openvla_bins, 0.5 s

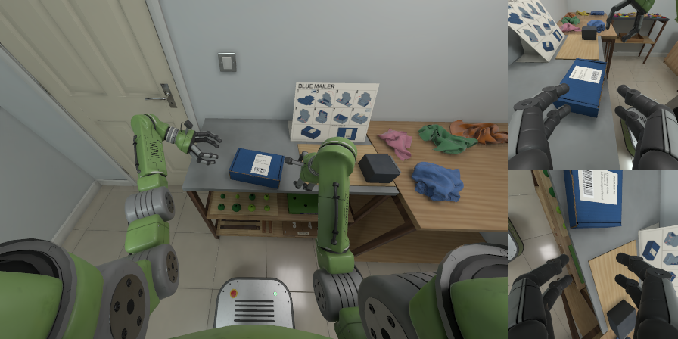R 180 11 625, 0 14 99, 23 -96 14, 69, tips 18 -43 147, 18 42 147, -18 42 146, -18 -42 147. L -157 -76 686, 88 31 35, -3 79 -61, 71, tips 19 43 146, 18 -44 147, -18 -43 146, -18 43 146. Base. Camera 1536, 0 -61 -79

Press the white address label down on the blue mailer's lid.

128 128 129 128 128 128 141 128 128 128 128 128 128 128 128 128 128 128 128 128 128 128 128 128 128 142 128 128 128 128 128 128 128 128 128 128 128 128 128 128 128
